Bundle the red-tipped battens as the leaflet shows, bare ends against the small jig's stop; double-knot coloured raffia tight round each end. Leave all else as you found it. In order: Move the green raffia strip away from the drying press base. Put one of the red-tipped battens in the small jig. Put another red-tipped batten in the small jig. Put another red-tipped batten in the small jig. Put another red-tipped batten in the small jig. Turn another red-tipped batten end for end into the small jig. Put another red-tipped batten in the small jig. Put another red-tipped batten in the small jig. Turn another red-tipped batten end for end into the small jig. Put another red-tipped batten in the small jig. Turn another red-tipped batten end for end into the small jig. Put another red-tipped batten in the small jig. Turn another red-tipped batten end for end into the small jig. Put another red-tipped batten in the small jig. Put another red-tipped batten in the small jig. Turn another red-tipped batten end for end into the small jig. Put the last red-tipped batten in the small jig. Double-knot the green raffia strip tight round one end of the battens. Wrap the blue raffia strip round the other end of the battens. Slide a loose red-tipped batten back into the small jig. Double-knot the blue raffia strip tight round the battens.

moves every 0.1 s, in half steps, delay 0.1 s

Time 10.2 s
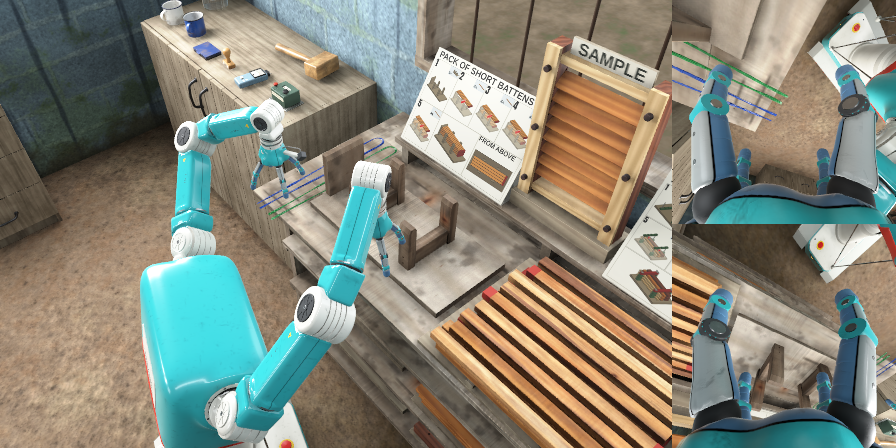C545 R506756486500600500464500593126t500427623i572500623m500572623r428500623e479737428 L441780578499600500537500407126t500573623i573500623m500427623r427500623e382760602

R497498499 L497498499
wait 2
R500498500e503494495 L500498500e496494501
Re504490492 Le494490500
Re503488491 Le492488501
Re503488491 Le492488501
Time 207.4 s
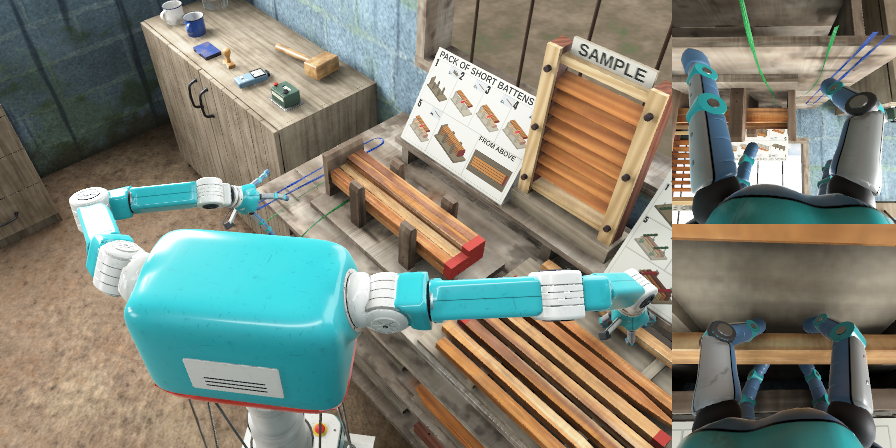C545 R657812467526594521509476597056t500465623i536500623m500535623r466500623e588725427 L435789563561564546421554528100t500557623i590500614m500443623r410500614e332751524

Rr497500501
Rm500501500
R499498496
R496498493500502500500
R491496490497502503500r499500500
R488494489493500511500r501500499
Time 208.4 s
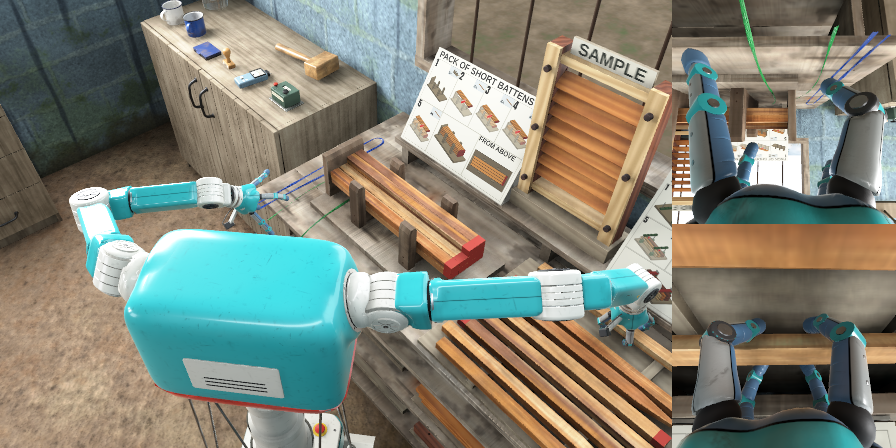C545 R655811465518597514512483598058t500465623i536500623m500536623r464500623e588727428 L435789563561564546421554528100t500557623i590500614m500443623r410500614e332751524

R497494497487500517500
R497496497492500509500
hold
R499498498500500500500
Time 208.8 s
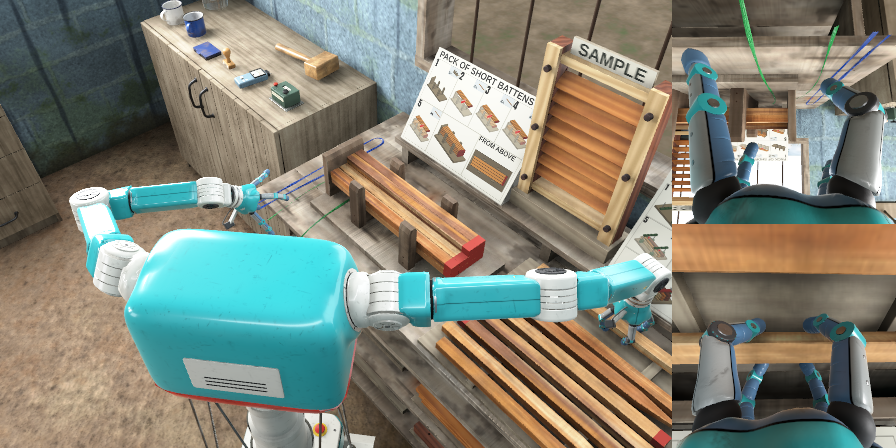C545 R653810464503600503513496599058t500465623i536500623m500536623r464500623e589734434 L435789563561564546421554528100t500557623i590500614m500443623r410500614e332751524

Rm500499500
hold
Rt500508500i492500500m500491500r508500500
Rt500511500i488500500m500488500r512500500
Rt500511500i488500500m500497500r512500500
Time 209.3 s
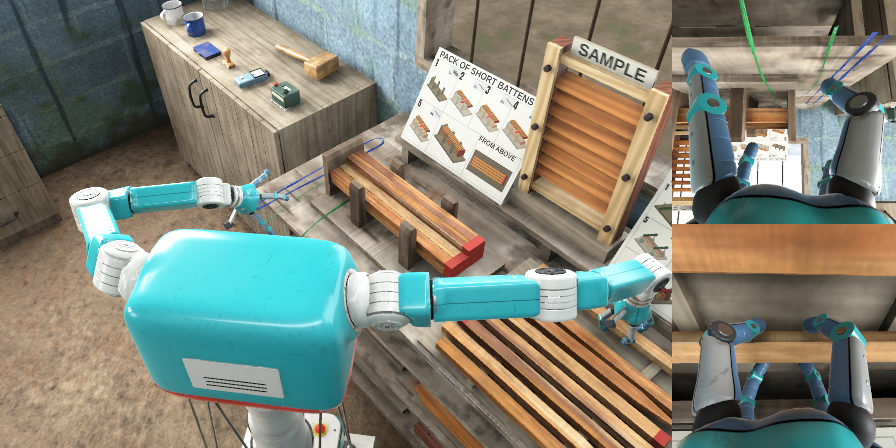C545 R653810464503600503513496599057t500465623i536500623m500535623r465500623e589734434 L435789563561564546421554528100t500557623i590500614m500443623r410500614e332751524

Rt500499500i499500499m500498499r502500499
R499498498t500504497i494500497m500491496r508500496
Rt500508495i488500494m500483493r514500493
Rt500511495i485500494m500482493r517500493
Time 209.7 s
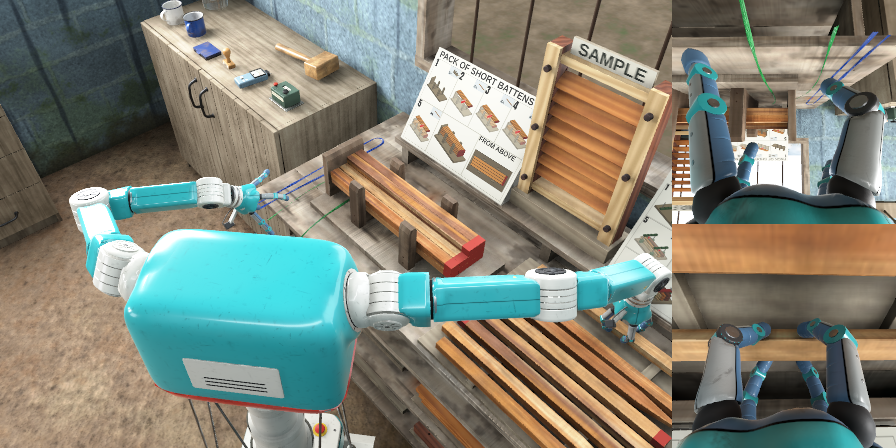C545 R653810464503600503513497599045t500472623i528500623m500529623r471500623e589734434 L435789563561564546421554528100t500557623i590500614m500443623r410500614e332751524

Rt500511496i485500494
hold
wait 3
R499494498
hold
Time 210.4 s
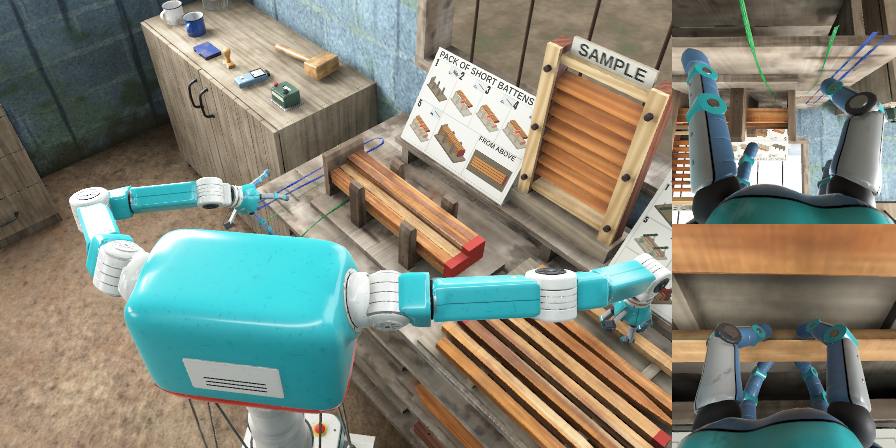C545 R653810464503600503513496599041t500473622i527500622m500527622r473500622e589734434 L435789563561564546421554528100t500557623i590500614m500443623r410500614e332751524

R499494498
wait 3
Re499494509
Re499488511 Le500500500
hold
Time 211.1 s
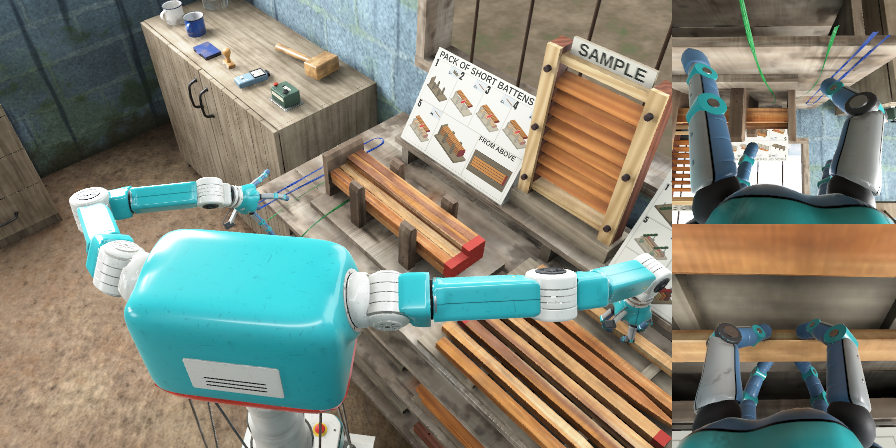C545 R653810464503600503513497599041t500473622i527500622m500527622r473500622e589734434 L435789563561564546421554528100t500557623i590500614m500443623r410500614e332751524

Re499488511 Le500500500
hold
Re499490511 Le500500500
hold
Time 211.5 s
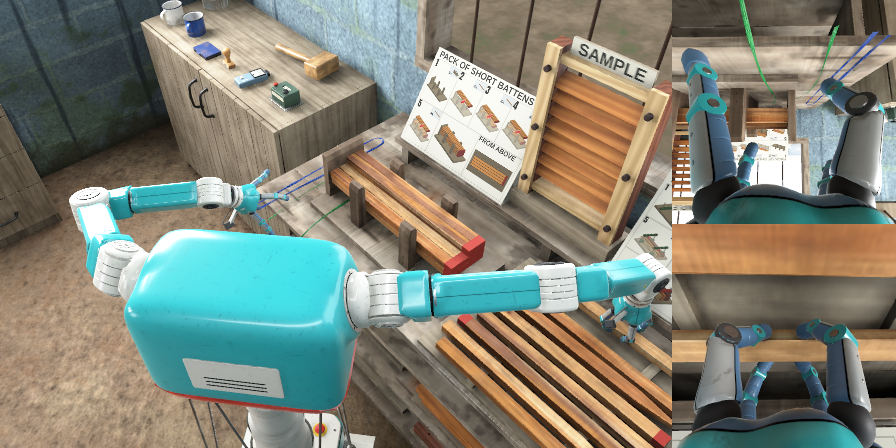C545 R653810464503600503513497599041t500473622i527500622m500527622r473500622e589731436 L435789563561564546421554528100t500557623i590500614m500443623r410500614e332751524

Re500490513 Le500500500
hold
R500494500e500492513
R499486498i486499494r515499494
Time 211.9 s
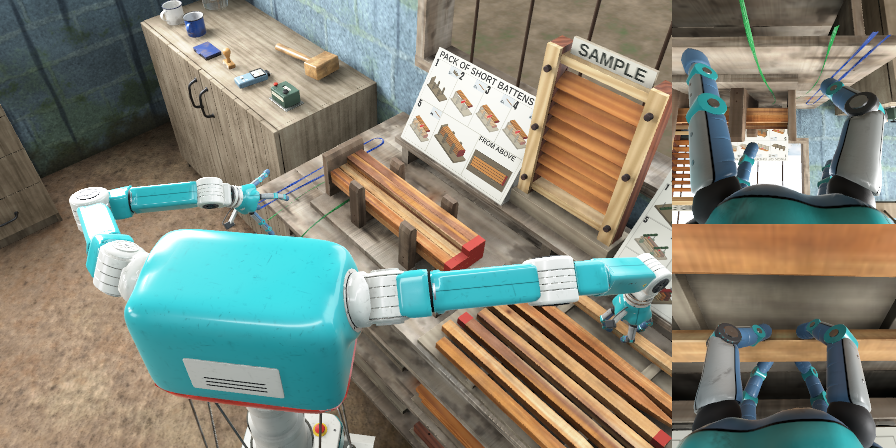C545 R653810464503600503513496599041t500473622i527500622m500527622r473500622e588730439 L435789563561564546421554528100t500557623i590500614m500443623r410500614e332751524

R500474500i486499494r515499494
R499460498i486499494r515499494
R497444497i486498495r515498494
R481434493i486498495r515498494
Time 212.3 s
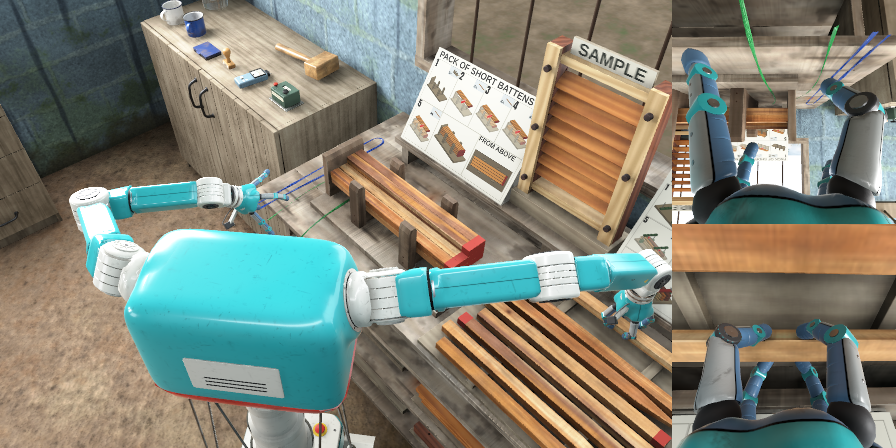C545 R653806464503600503513496599041t500473622i527500622m500527622r473500622e588726438 L435789563561564546421554528100t500557623i590500614m500443623r410500614e332751524

R463432489499500503500i486498495r515498494
R435438481i486498494r515498494
R410448474497500503500i486498494r515498494
R396450470497500505500i486498494r515498494
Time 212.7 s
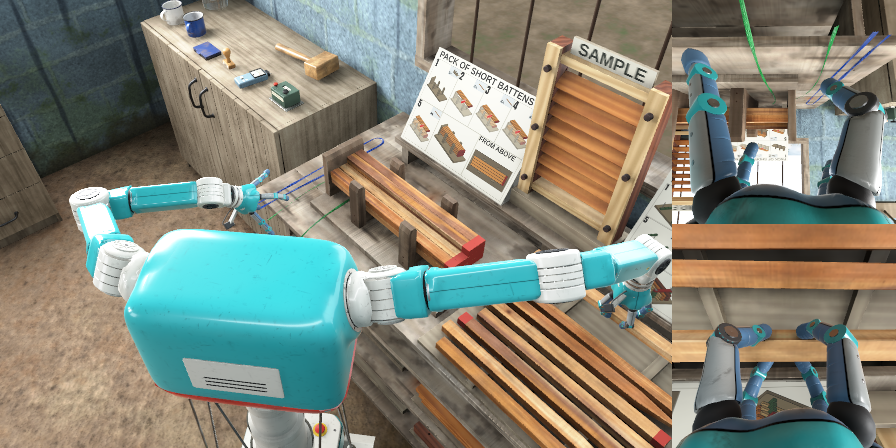C545 R645793462503600502514497599041t500473622i527500622m500527622r473500622e585713427 L435789563561564546421554528100t500557623i590500614m500443623r410500614e332751524

R391450474497500505500i486498495r515498494
R391448495i486498495r515498494
R395446521499500503500i486498495r515498494
R399450545i486498495r515498494
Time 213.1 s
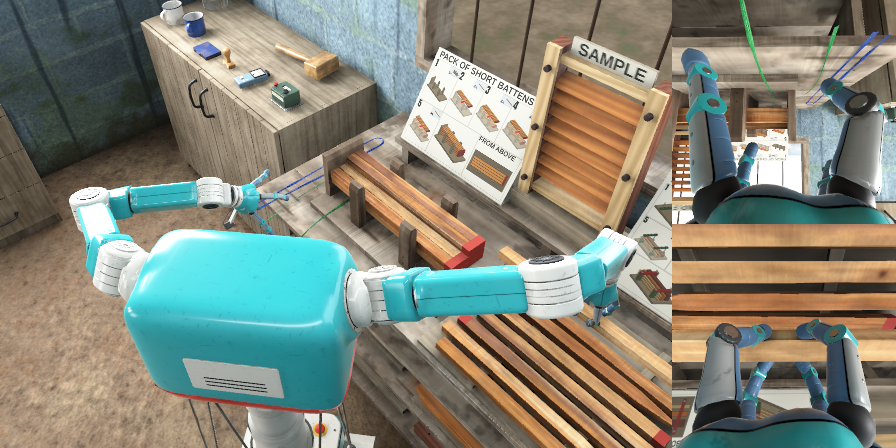C545 R625784458501600501514499599041t500473622i527500622m500527622r473500622e575699411 L435789563561564546421554528100t500557623i590500614m500443623r410500614e332751524

R401460559499498503500i486498495r515498494
R403466565i486498495r515498494
R404470569i486498495r515498494
R405472571i486498495r515498494
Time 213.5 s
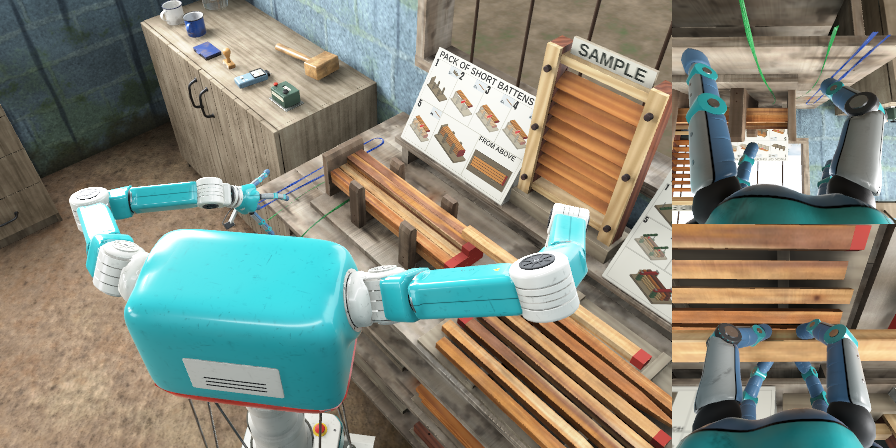C545 R601773470500600500513500599041t500473622i527500622m500527622r473500622e572695409 L435789563561564546421554528100t500557623i590500614m500443623r410500614e332751524

R408476574i486498495r515498494
R410482579i486498495r515498494
R414490585i486497495m500485495r515497494
R417494588i486497495r515497494
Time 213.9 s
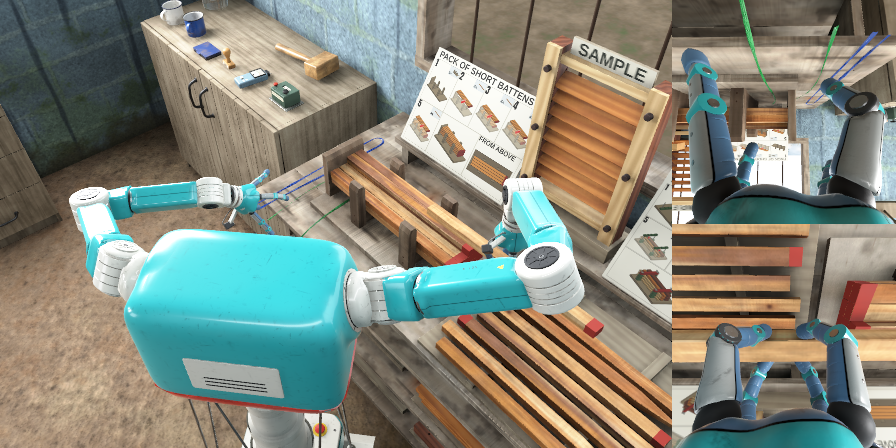C545 R581769487500600500513500599041t500473622i527500622m500527622r473500622e578699417 L435789563561564546421554528100t500557623i590500614m500443623r410500614e332751524

R417494588i486497495r515497494
R417494588i486497494r515497494
R417494588i486497494r515497494e510558621
R417496588i486497494r515497494e493542622
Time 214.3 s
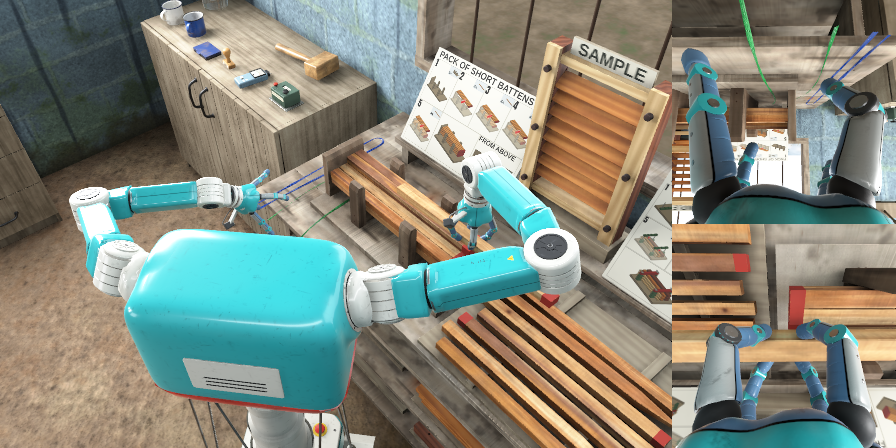C545 R563769507499600500513500599041t500473622i527500622m500527622r473500622e586713439 L435789563561564546421554528100t500557623i590500614m500443623r410500614e332751524

R417494588i486497495r515497494e479532622
R417494588i486497495r515497494
R419494587t500511496i486497495r515497494
R418498585i486497495r515497494
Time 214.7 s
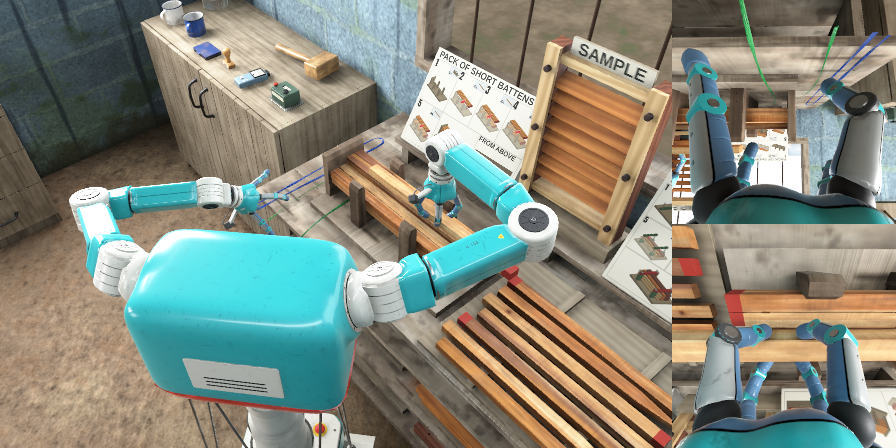C545 R545768528499600500513500599041t500473622i527500622m500527622r473500622e582722466 L435789563561564546421554528100t500557623i590500614m500443623r410500614e332751524

R419502583i486497495r515497494
R434520568i486497495r515497494
R451538551i486497495r515497494
R471542533i486497495r515497494
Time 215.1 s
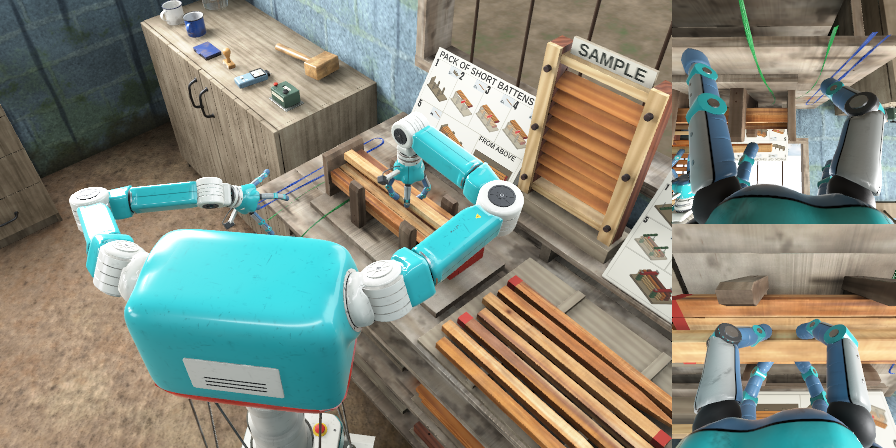C545 R529771546499600500513500599041t500473622i527500622m500527622r473500622e570727487 L435789563561564546421554528100t500557623i590500614m500443623r410500614e332751524

R483532520i486497494r515497494
R490516509i486497494r515497494
Ri486497494r515497494
Ri486497495r515497494
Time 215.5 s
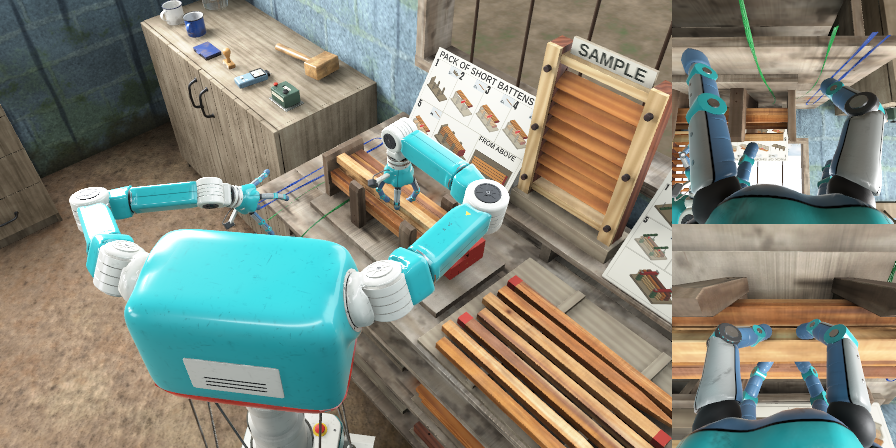C545 R524778551499600500513500599041t500473622i527500622m500527622r473500622e566731492 L435789563561564546421554528100t500557623i590500614m500443623r410500614e332751524

Ri486497495r515497494
R499498498i486497495r515497494
R492518502499500498500i486497494r515497494
R484542509i486497494r515497494
R484540509i486497495r515497494
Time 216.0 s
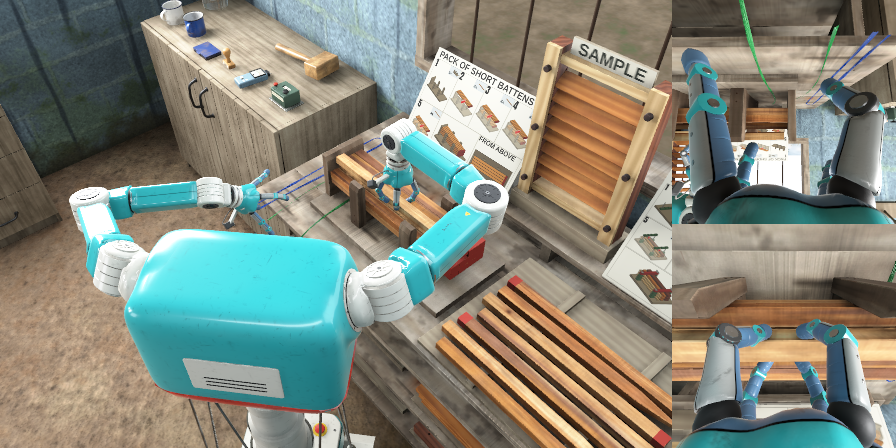C545 R524780552500600500513500599041t500473622i527500622m500527622r473500622e565732493 L435789563561564546421554528100t500557623i590500614m500443623r410500614e332751524

R491526505502500499500i486497495r515497494
R496512501i486497495r515497494
R496504501i486496495r515496494
Ri486496495r515496494
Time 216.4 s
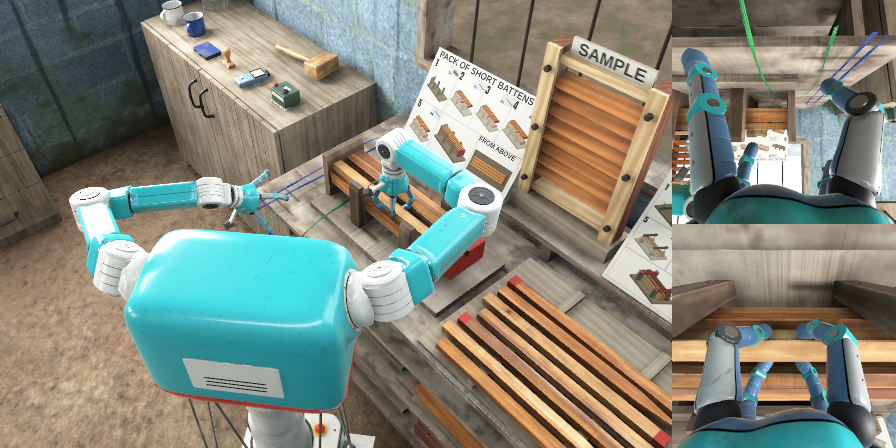C545 R522787553500600500513500599041t500473622i527500622m500527622r473500622e564736495 L435789563561564546421554528100t500557623i590500614m500443623r410500614e332751524

Ri486496495r515496494
Ri486496494r515496494
Ri486496494r515496494
R498502501t500509496i489497496m500488496r512497495
Rt500504499i496499499m500495499r505499499
Rt500499500i501500500m500501500r499500500
Rt500498500i502500500m500502500r498500500
